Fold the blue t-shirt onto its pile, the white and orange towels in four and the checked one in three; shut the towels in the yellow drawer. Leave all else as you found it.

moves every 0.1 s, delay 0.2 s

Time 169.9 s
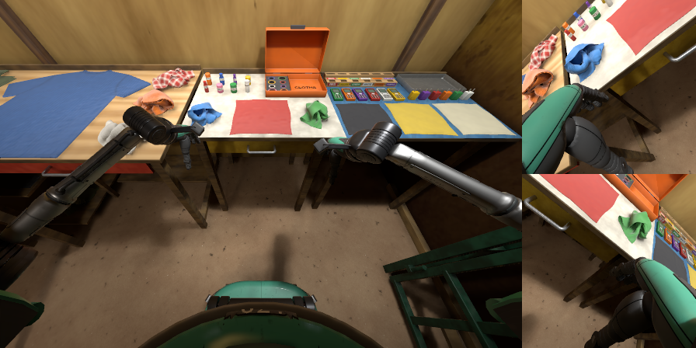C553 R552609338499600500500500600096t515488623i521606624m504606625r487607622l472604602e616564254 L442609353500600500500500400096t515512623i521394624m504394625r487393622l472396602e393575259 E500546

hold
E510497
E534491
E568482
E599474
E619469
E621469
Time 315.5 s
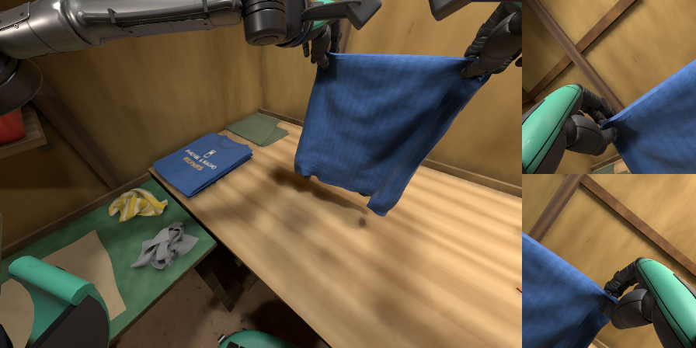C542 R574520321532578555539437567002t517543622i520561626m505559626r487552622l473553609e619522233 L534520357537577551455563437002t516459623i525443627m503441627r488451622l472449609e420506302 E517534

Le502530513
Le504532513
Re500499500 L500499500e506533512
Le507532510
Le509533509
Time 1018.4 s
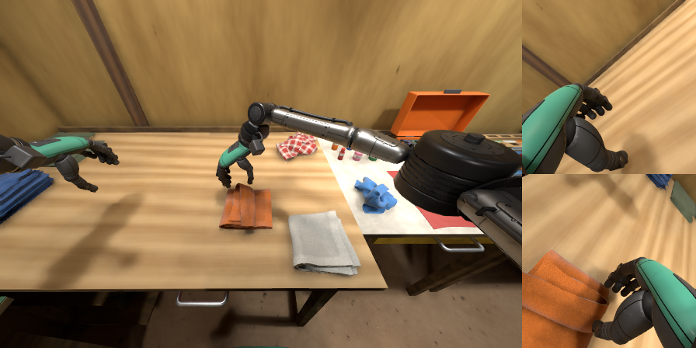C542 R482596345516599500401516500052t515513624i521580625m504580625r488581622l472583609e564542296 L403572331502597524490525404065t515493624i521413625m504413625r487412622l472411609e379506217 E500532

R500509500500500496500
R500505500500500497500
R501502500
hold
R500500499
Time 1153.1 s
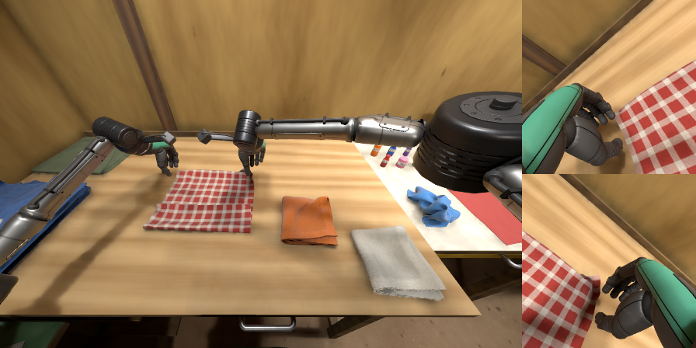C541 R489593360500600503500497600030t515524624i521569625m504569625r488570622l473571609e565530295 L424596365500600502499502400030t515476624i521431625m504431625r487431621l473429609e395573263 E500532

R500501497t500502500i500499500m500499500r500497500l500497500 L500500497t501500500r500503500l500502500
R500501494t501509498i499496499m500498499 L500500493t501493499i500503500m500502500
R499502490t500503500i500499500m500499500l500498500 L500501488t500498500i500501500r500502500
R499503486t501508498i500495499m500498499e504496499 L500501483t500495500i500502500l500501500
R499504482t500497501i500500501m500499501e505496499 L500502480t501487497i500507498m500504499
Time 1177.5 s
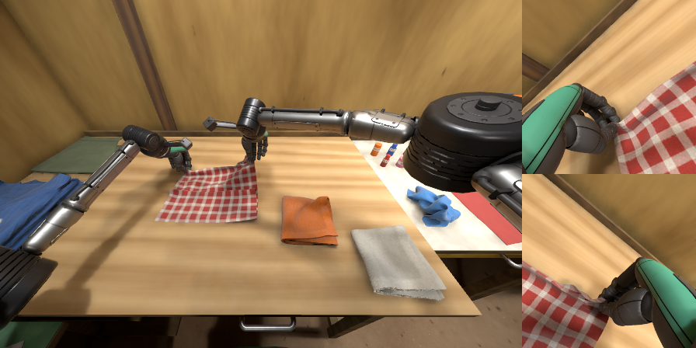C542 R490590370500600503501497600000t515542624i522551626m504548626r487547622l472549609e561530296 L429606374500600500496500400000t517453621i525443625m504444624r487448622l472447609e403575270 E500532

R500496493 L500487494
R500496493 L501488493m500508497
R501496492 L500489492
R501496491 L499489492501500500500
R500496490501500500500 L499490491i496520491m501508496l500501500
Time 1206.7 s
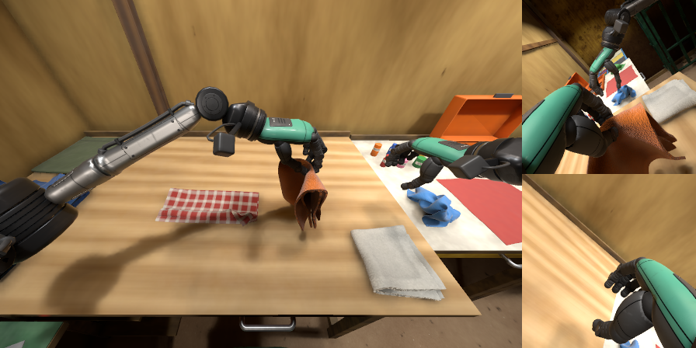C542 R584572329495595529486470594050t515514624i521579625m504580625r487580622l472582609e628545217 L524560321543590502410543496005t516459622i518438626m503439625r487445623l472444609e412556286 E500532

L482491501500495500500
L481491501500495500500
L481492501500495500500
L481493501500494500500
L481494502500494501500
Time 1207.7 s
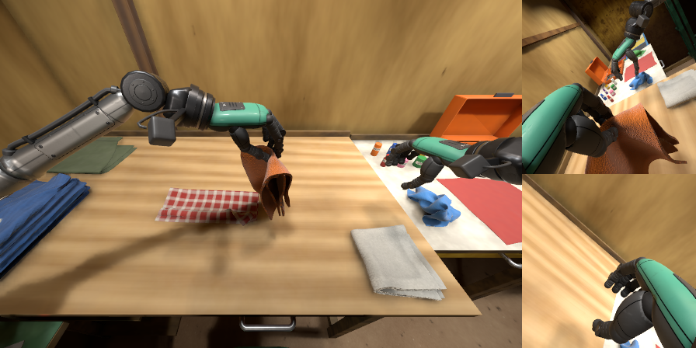C542 R584572329495596529486470594050t515514624i521579625m504580625r487580622l472582609e628545217 L503553323542590511413543477005t515459622i518438626m503439625r487445623l472444609e395551275 E500532

L480497501500493500500
L480498502500493501500e485492484
L480498502500493501500
L482497501500493500500
L484498501500494500500
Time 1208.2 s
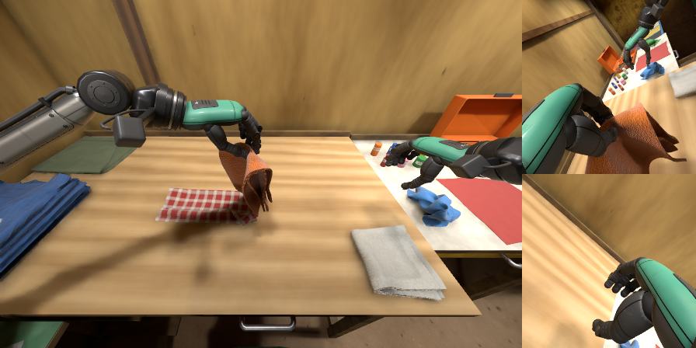C542 R584572329495595529486470594050t515514624i521579625m504580625r487580622l472582609e628545217 L492552324540590517416543466005t515459622i519438626m503439625r487445623l472444609e387549267 E500532

L488499501500496500500
L493499500500498500500
L496499500
L499499500500499500500
hold
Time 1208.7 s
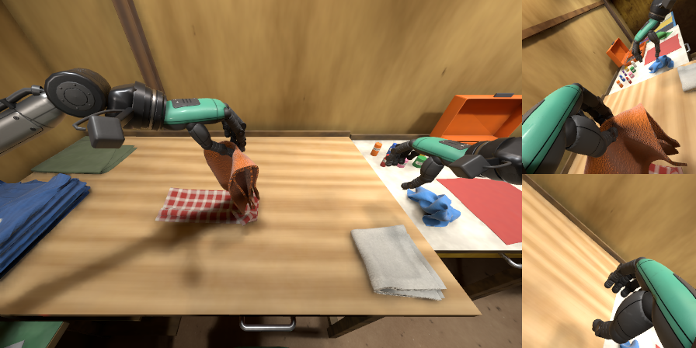C542 R584572329495595529486470594050t515514624i521579625m504580625r487580622l472582609e628545217 L486551324539590520419544460005t515459622i519438626m503439625r487445623l472444609e383547261 E500532

hold
L500500500
hold
B499497500
B497492500
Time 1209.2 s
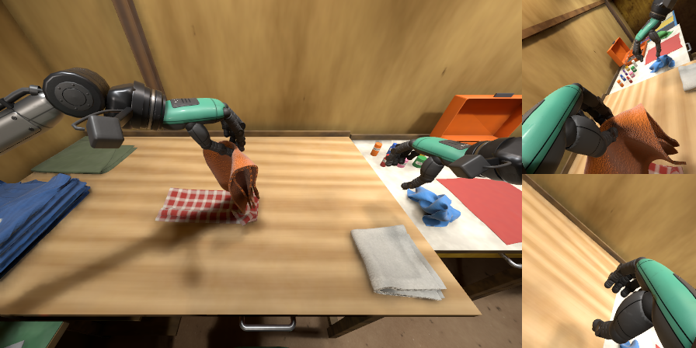C542 R584572329496595529486470594050t515514624i521579625m504580625r487580622l472582609e628545217 L486551325539590520420543459005t515459622i519438626m503439625r487445623l472444609e382546261 E500532

B496487501
B495483501
B493478501
B491474501
B490471501
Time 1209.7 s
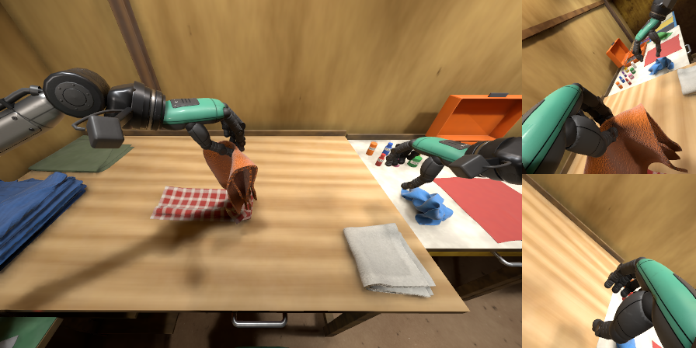C542 R584572329496596529486470594050t515514624i521579625m504580625r487580622l472582609e627545217 L486551325539590520420544459005t515459622i519438626m503439625r487445623l472444609e381546261 E500532

B489468501
B488464501
B488460502
B487457502
B485455502
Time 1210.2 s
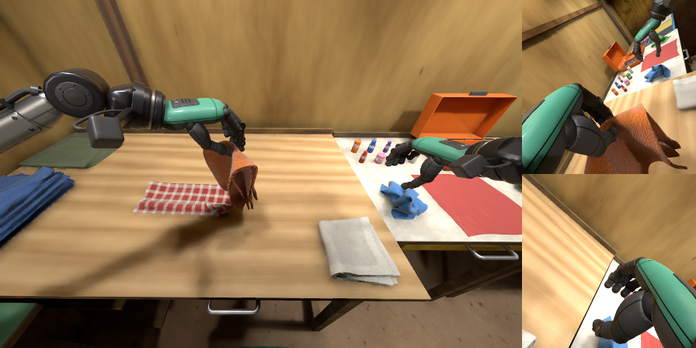C542 R584572329496596529486470594050t515514624i521579625m504580625r487580622l472582609e626545217 L486551325539590520420544459005t515459622i519438626m503439625r487445623l472444609e381546262 E500532

B484453501
B484451501
B483449502
B483447502
B483446502
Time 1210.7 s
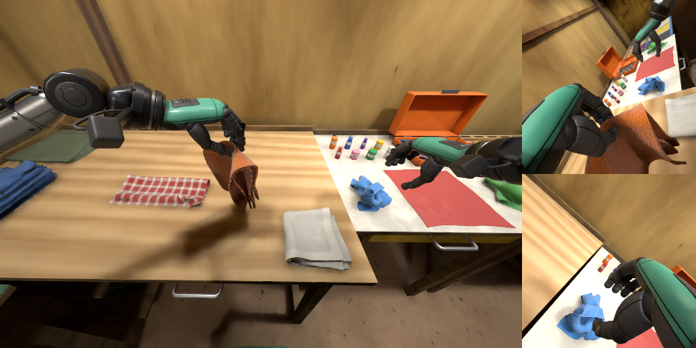C542 R584572329496595529486470594050t515514624i521579625m504580625r487580622l472582609e625545218 L486551325539590520420544459005t515459622i519438626m503439625r487445623l472444609e380546262 E500532

B483446502
B482446502
B482446502
B483447502
B483448502
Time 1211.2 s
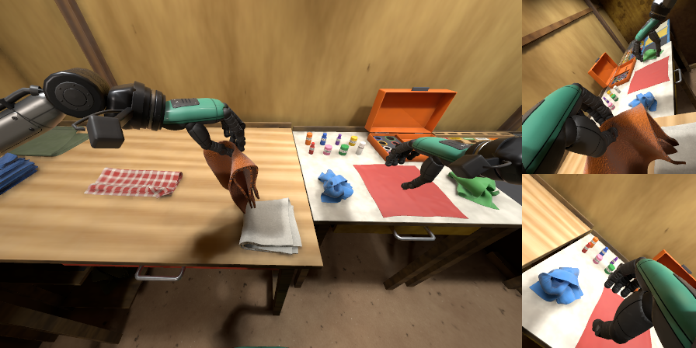C542 R584572329496596529486470594050t515514624i521579625m504580625r487580622l472582609e625545218 L486551325539590520420543459005t515459622i519438626m503439625r487445623l472444609e380546262 E500532

B483449502
B484450502
B485452502
B485455502
B486458502
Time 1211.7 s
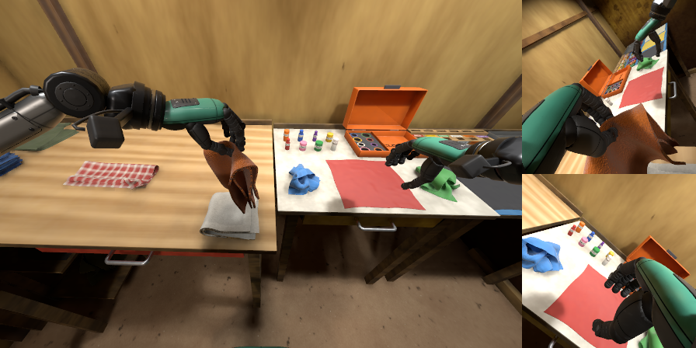C542 R584572329495595529486470594050t515514624i521579625m504580625r487580622l472582609e625545218 L486551325539590520420543459005t515459622i519438626m503439625r487445623l472444609e380546262 E500532

B487461501
B488464501
B489467501
B491471501
B492475501
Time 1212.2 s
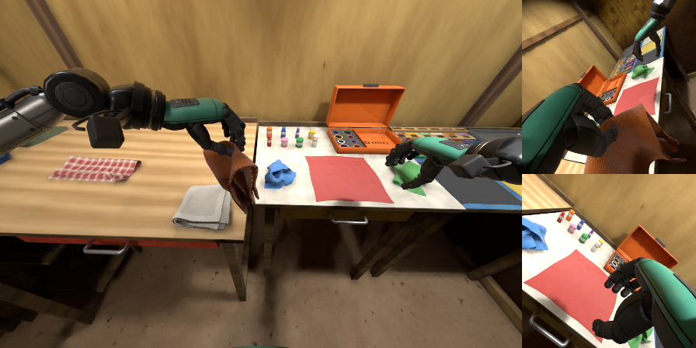C542 R583572329495595529486470594050t515514624i521579625m504580625r487580622l472582609e626545217 L486551325539590520420543459005t515459622i519438626m503439625r487445623l472444609e380546262 E500532

B493479501
B495484501
B496488501
B498492500
hold
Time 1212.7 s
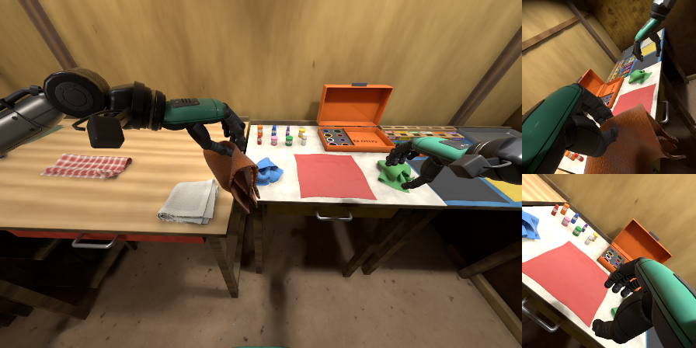C542 R583572329495595529486470594050t515514624i521579625m504580625r487580622l472582609e627545217 L486551325539590520420543459005t515459622i519438626m503439625r487445623l472444609e381546261 E500532

hold
hold
hold
hold
hold
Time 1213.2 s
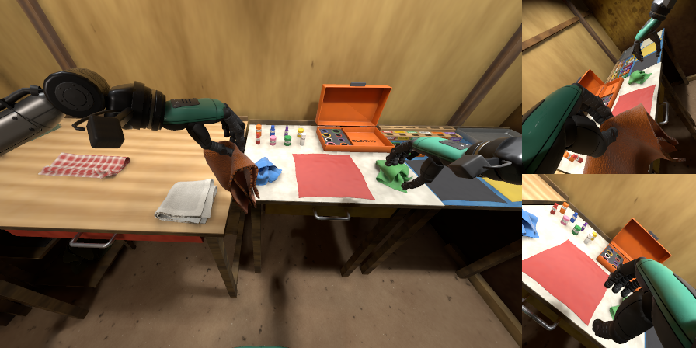C542 R584572329496596529486470594050t515514624i521579625m504580625r487580622l472582609e628545217 L486551325539590520420544459005t515459622i519438626m503439625r487445623l472444609e383546261 E500532

hold
hold
hold
hold
hold
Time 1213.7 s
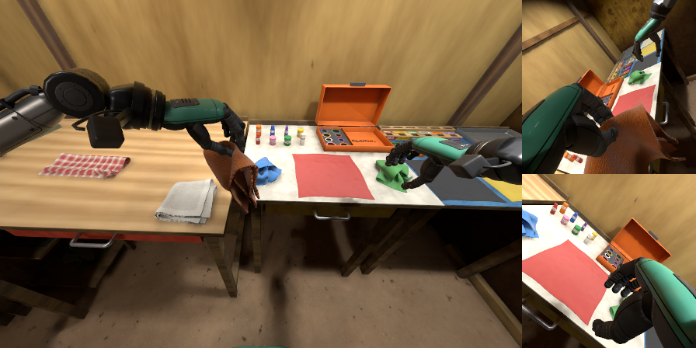C542 R584572329496596529486470594050t515514624i521579625m504580625r487580622l472582609e628545217 L486551325539590520420543459005t515459622i519438626m503439625r487445623l472444609e382546261 E500532

hold
hold
hold
hold
hold
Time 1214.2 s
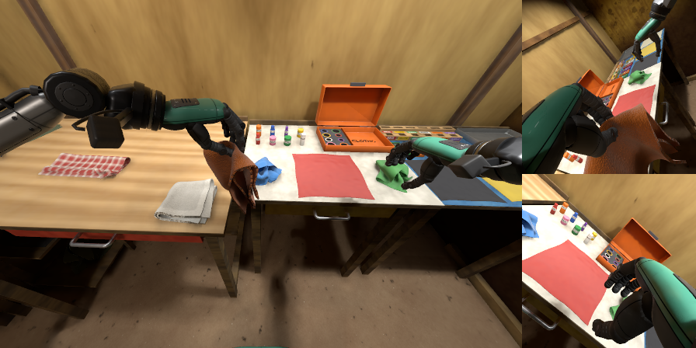C542 R584572329495596529486470594050t515514624i521579625m504580625r487580622l472582609e628545217 L486551325539590520420543459005t515459622i519438626m503439625r487445623l472444609e382546261 E500532

hold
hold
hold
hold
hold
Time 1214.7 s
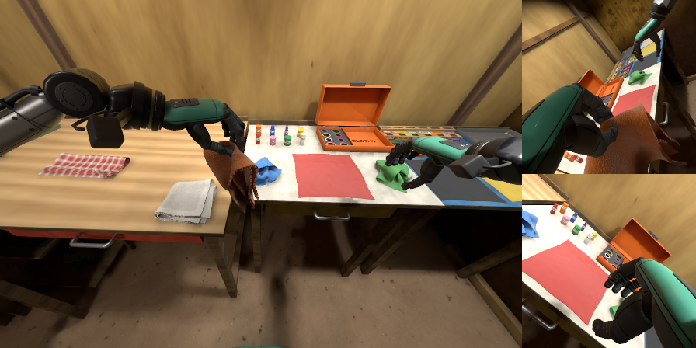C542 R584572329495596529486470594050t515514624i521579625m504580625r487580622l472582609e628545217 L486551325539590520420543459005t515459622i519438626m503439625r487445623l472444609e382546261 E500532

hold
hold
hold
hold
hold
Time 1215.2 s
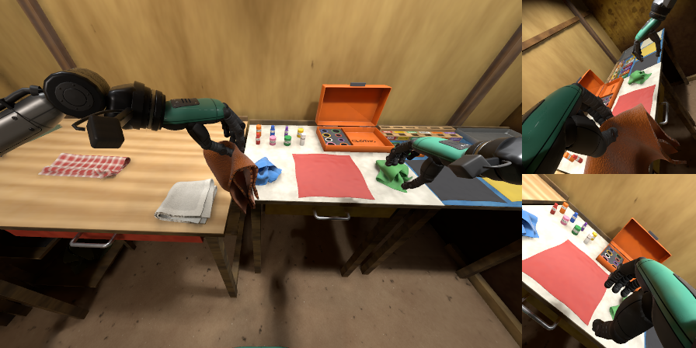C542 R584572329495596529486470594050t515514624i521579625m504580625r487580622l472582609e628545217 L486551325539590520420543459005t515459622i519438626m503439625r487445623l472444609e382546261 E500532

hold
hold
hold
hold
hold
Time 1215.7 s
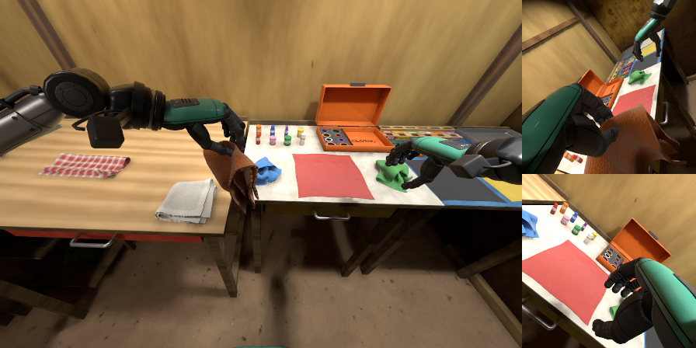C542 R584572329495596529486470594050t515514624i521579625m504580625r487580622l472582609e628545217 L486551325539590520420543459005t515459622i519438626m503439625r487445623l472444609e382546261 E500532

hold
R499500500500499500500
R497502501500498499500
R495503501501496499500
R494504502501495499500
R492505502501494499500e501493503
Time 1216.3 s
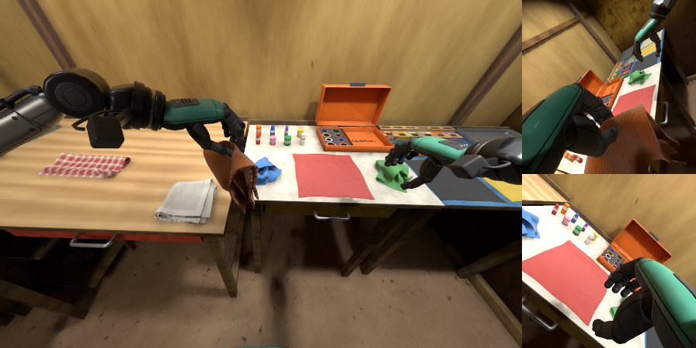C542 R583572329496596529485470594050t515514624i521579625m504580625r487580622l472582609e628545217 L486551325539590520420543459005t515459622i519438626m503439625r487445623l472444609e382546261 E500532

R490506503501492498500e501491506
R487508503502491498500e502491505
R485509503502490499500e501493507
R482510503503489499500e501493508
R480511504504489499500e501495510
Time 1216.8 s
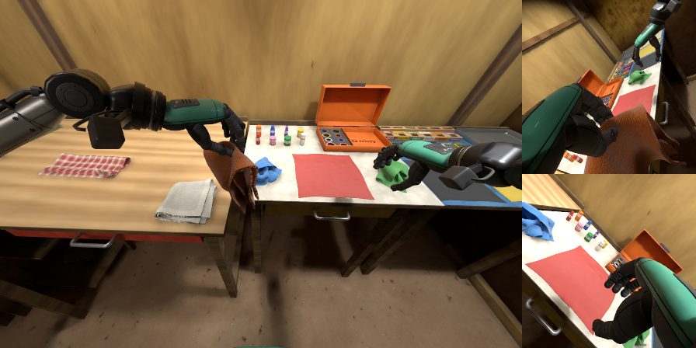C542 R578576331494595531472469591050t515514624i521579625m504580625r487580622l472582609e628542219 L486551325539590520420543459005t515459622i519438626m503439625r487445623l472444609e382547261 E500532

R478512503504488500500e501496511
R475513503504487501500e501497513
R473513502505487502500e501497514
R471515501505487503500
R470515500506487504500
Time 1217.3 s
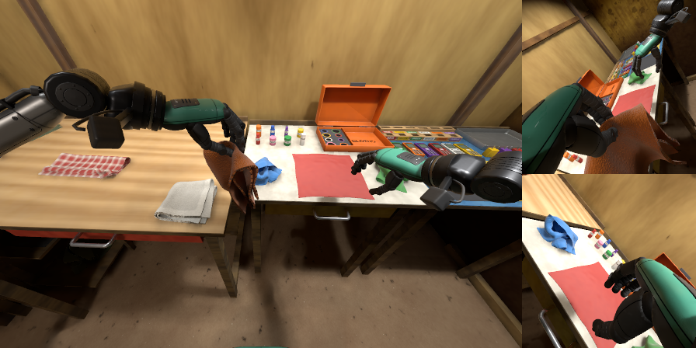C542 R566582333488593535453464580050t515514624i521579625m504580625r487580622l472582609e629539225 L486551325539590520420543459005t515459622i519438626m503439625r487445623l472444609e382546261 E500532

R469515500507488505500
R469514499508490507500e497506515
R469514498508491508500
R471513497508492509500
R473511498509495510500e496521510 Le500499499
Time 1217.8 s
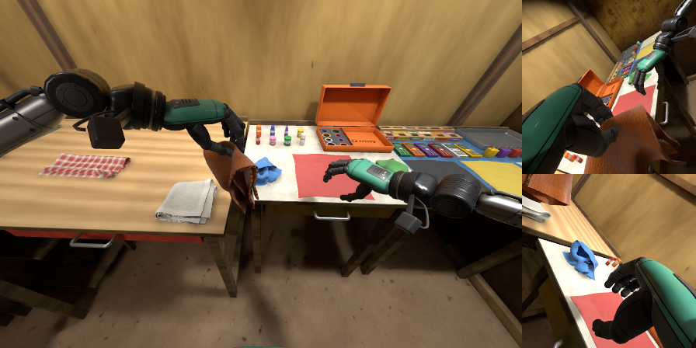C542 R549589333472587541440451563050t515514624i521579625m504580625r487580622l472582609e628539234 L486551325539590520420544459005t515459622i519438626m503439625r487445623l472444609e382546261 E500532

R476512497509498510500e496528505
R477515496510500512500e494532505
R480517497510503513500e493533504
R486518497509506513500e493532501
R494515498508508511500e494527497
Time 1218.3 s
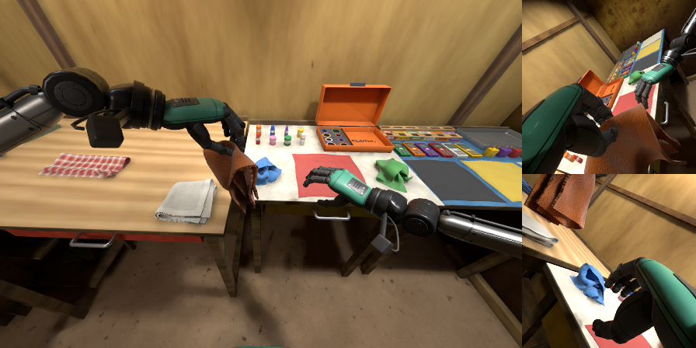C542 R536594332455574550445433549050t515514624i521579625m504580625r487580622l472582609e626548239 L486551325539590520420544460005t515459622i519438626m503439625r487445623l472444609e382546261 E500532

R500515498507510509500e494525495
R504516497505512507500e494524492
R508516496504513506500e494522489
R513518496503515505500e494521487
R517519495503516504500e494519485
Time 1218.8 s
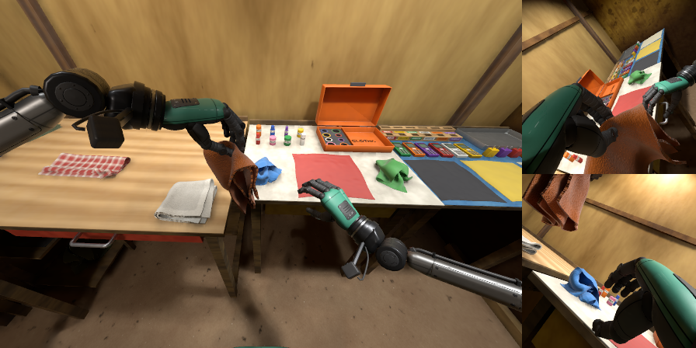C542 R533602332452557567467418546050t515514624i521579625m504580625r487580622l472582609e623562237 L486551325539590520420543459005t515459622i519438626m503439625r487445623l472444609e382546261 E500532

R520520494502516502500e494518484
R522520492501516501500e494515483
R523521491499516500500e494513483
R522519490499515499500e495511483
R522519489499514499500e495510484
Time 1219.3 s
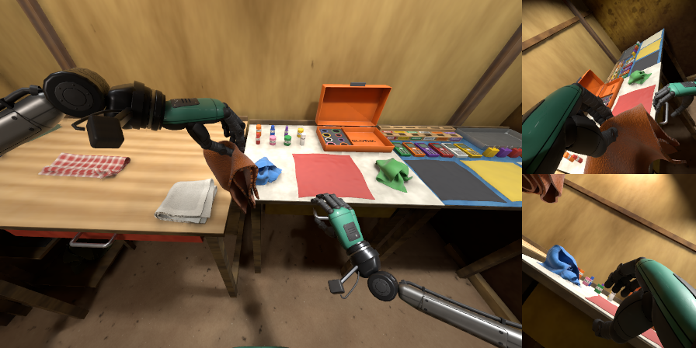C542 R544612330470551581486414549050t515514624i521579625m504580625r487580622l472582609e620572229 L486551325539590520420543459005t515459622i519438626m503439625r487445623l472444609e382546261 E500532

R521517489498512498500e496508485
R518515489498511498500e496506487
R516513490498510498500e496505489
R513509492499508498500e497503491
R509508493499505499500e498503493
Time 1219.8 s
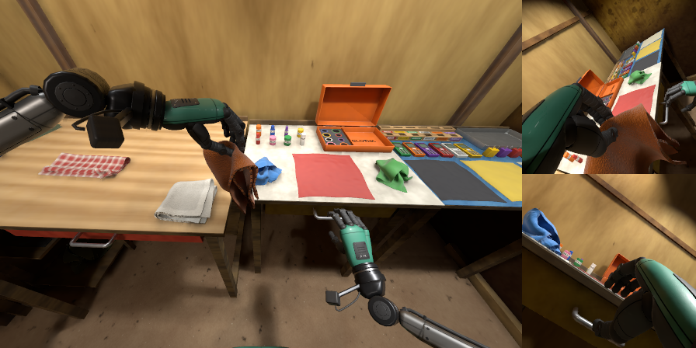C542 R556622324492554584497416554050t515514624i521579625m504580625r487580622l472582609e617577221 L486551325539590520420543459005t515459622i519438626m503439625r487445623l472444609e382546261 E500532

R506505496499503499500
R503502498
R501500499500501500500
hold
R500500500
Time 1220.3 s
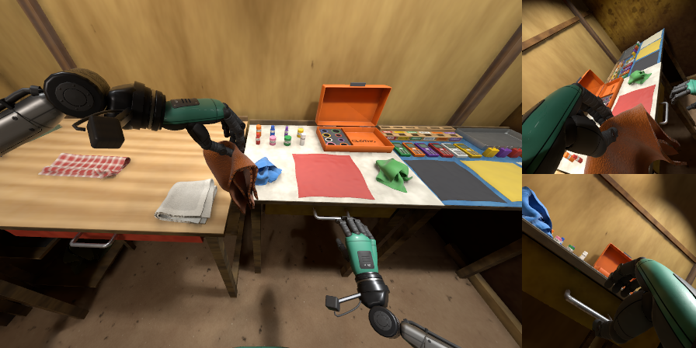C542 R561626321500556583500417556050t515514624i521579625m504580625r487580622l472582609e616578218 L486551325539590520420543459005t515459622i519438626m503439625r487445623l472444609e382546261 E500532

hold
hold
hold
hold
hold
hold
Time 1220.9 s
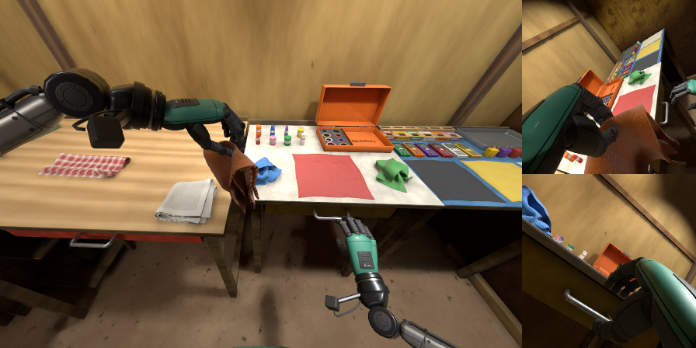C542 R561626321501556583501417556050t515514624i521579625m504580625r487580622l472582609e616578218 L486551325539590520420543459005t515459622i519438626m503439625r487445623l472444609e382546261 E500532

hold
hold
hold
hold
hold
hold
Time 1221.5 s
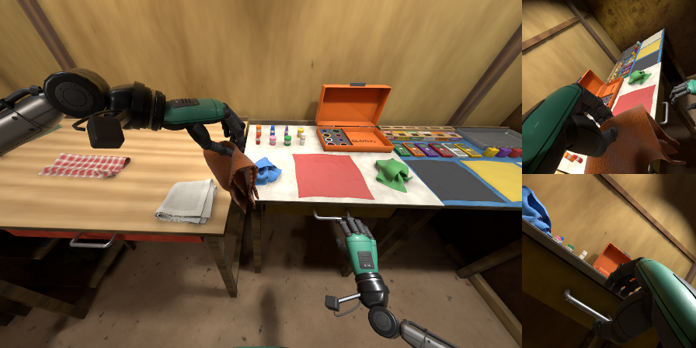C542 R561626321501556583501417556050t515514624i521579625m504580625r487580622l472582609e616578218 L486551325539590520420543459005t515459622i519438626m503439625r487445623l472444609e382546261 E500532

hold
hold
R500500501t500504500i500497500m500497500r500497500l500498500
R500501502501500500500t500506500i500495500m500495500r500495500l500496500
R500503504502500500500r500495500l500496500
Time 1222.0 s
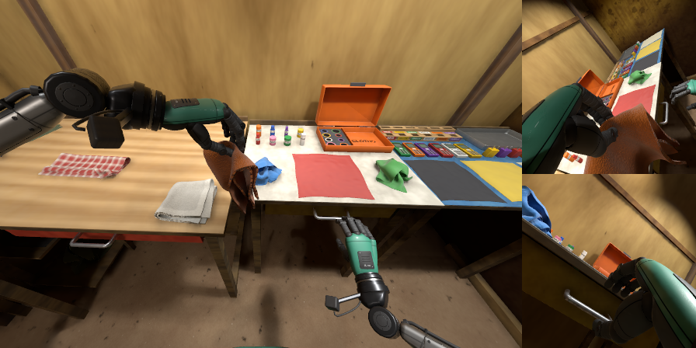C542 R561626321501556583501417556050t515514624i521579625m504580625r487580622l472582609e616578218 L486551325539590520420543459005t515459622i519438626m503439625r487445623l472444609e382546261 E500532

R499504506503500500500t500505500i500495500m500495500r500495500l500496500
R499504507504501500500i500499500m500499500r500496500l500495500
R500505508504501500500t501513497i500494499m500497499
R500506508504501500500t500501500i500499500m500499500
R500506508504501500500t501509498i500495499m500497499
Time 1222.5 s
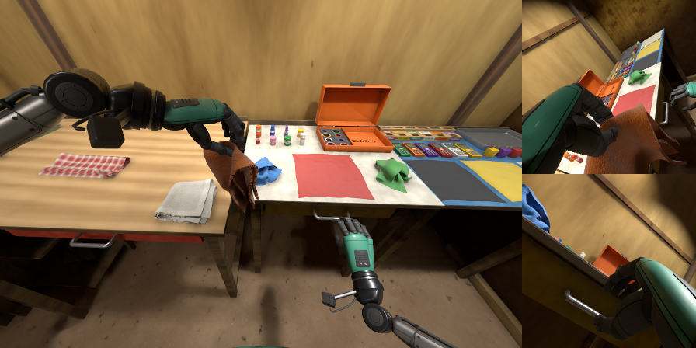C542 R561628324502551586501414551037t515522624i521573625m504574625r487572622l472575609e614581219 L486551325539590520420543459005t515459622i519438626m503439625r487445623l472444609e382546261 E500532

R500505508504500500500t500495502i500501501m500499501
R499505509504500500500t500496501
R500506509504501500500
R500505509503501500500t500498500i500499500m500499500r500499500l501499500
R499505508503500500500
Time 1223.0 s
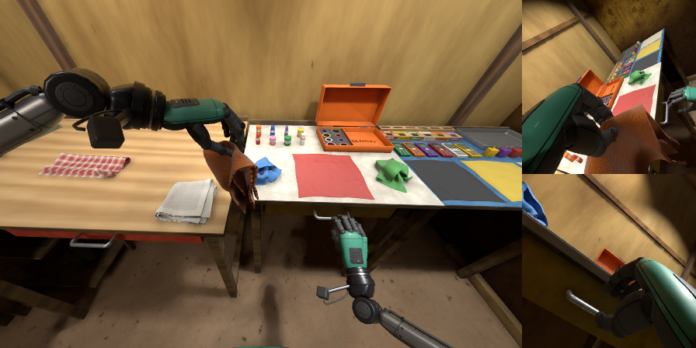C542 R561631329502545589502411545032t515524625i521571626m504571626r487572622l472574609e609587221 L486551325539590520420543459005t515459622i519438626m503439625r487445623l472444609e382546261 E500532

R499504508
R500505508501500500500
R501504509
R500504509
R500504509
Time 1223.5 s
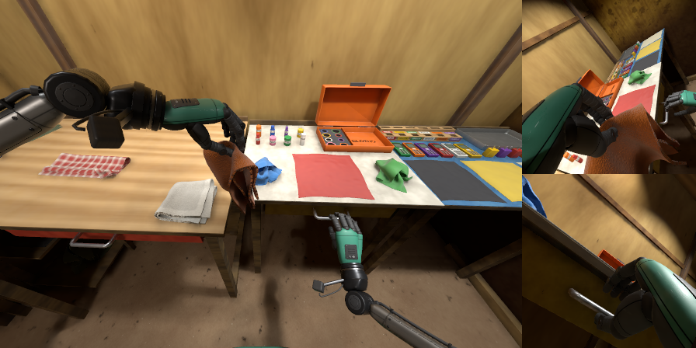C542 R561633334503541591502409541032t515523624i521570625m504571625r487571622l473573609e605591224 L486551325539590520420543459005t515459622i519438626m503439625r487445623l472444609e382546261 E500532

R501504509
R501504509
R500504508
R500503507
R501502505
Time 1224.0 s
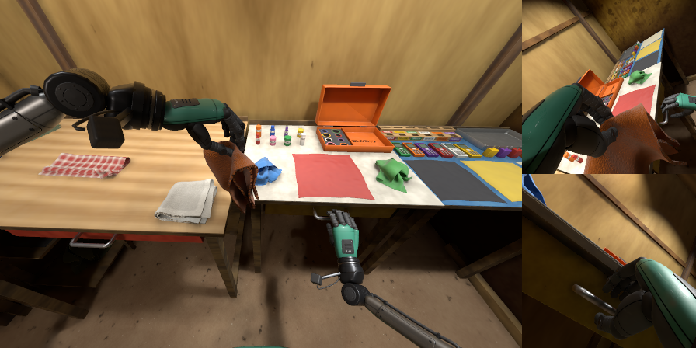C542 R561636339503541591502409541032t515523624i521570625m504571625r487571622l473573609e602593227 L486551325539590520420543459005t515459622i519438626m503439625r487445623l472444609e382546261 E500532

R500501504
hold
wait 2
Rt500501500i500499500r500497500l500497500
Rt500507498i500496499m500498499
Rt500502500i500498500m500497500r500498500l500499500
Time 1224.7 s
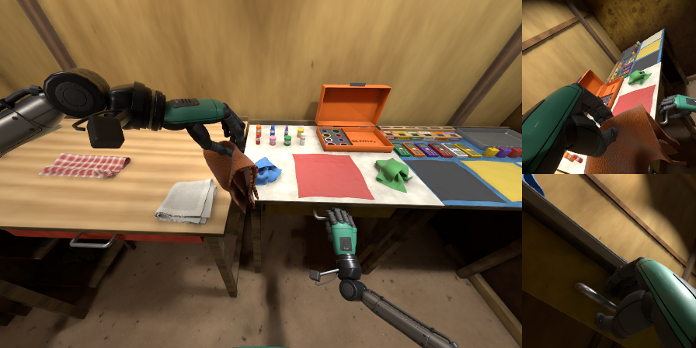C542 R561637341503541591502409541032t515523624i521570625m504571625r487571622l473573609e601595229 L486551325539590520420543459005t515459622i519438626m503439625r487445623l472444609e382546261 E500532

Rt500505499i500498499m500498499r500499500l500499500
Rt501510498i500495499m500497499
Rt500500501i500499500m499500500
Rt500506499i500496500m500498500r500497500l500496500
Rt499496502i500502501m500500501r500498500l500498500
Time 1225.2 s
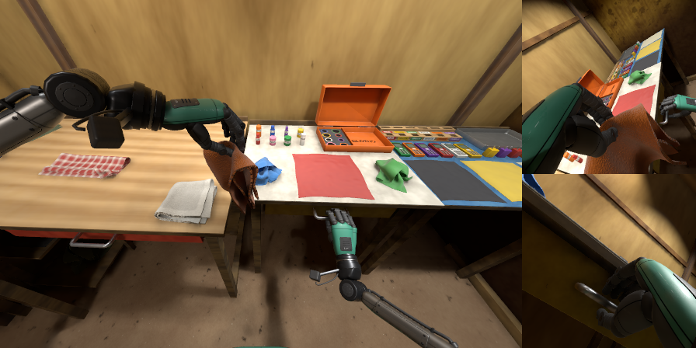C542 R561637341503541591502409541019t516532623i521565624m504567624r487568622l473570609e601595229 L486551325539590520420543459005t515459622i519438626m503439625r487445623l472444609e382546261 E500532

Rt500502500i500500501r500497500l500497500
Rt501511497i500495499m500497500r500499500
Rt500502500i500496500m500496500r500496500l500496500
Rt500497501m500495500
Rt500499500m500501500r500495500l500495500
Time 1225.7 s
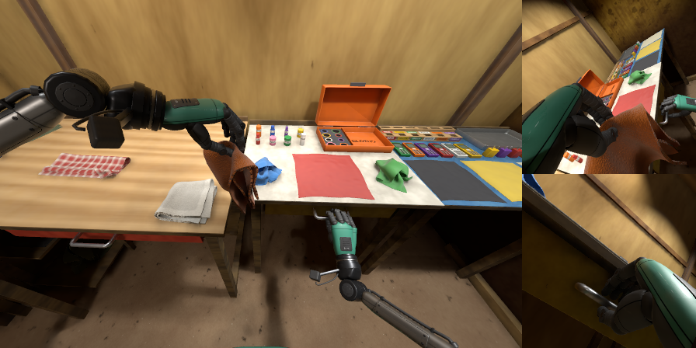C542 R561637341503541591502409541014t516535623i521562625m504566625r488565622l473567609e601594229 L486551325539590520420543459005t515459622i519438626m503439625r487445623l472444609e382546261 E500532

Rt501511497i500495498m500498499r500499500l500499500
Rt502521493i499490497m500496498r500497500l500497500
Rt503529487i499485494m500492497
Rt503529486i499485494m500493497l500497500
Rt503528487m500495498r501495498
Rt503528487i500485494r501494498
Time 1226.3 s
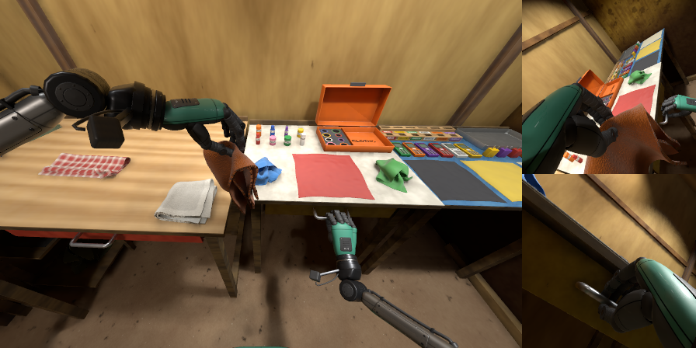C542 R561637341503541591502409541007t516537623i520559624m504560624r487560622l473561609e601595229 L486551325539590520420543459005t515459622i519438626m503439625r487445623l472444609e382546261 E500532

Rt504528486l500499500
Rr500496498
hold
hold
hold
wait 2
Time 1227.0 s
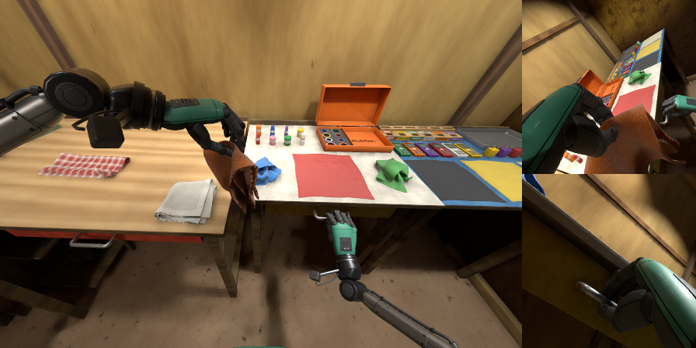C542 R561637341503541591501409541006t516538623i522558624m504559623r488559621l473559609e601595229 L486551325539590520420543459005t515459622i519438626m503439625r487445623l472444609e382546261 E500532

hold
hold
R500498498
R500498496
R500498495
R499498492
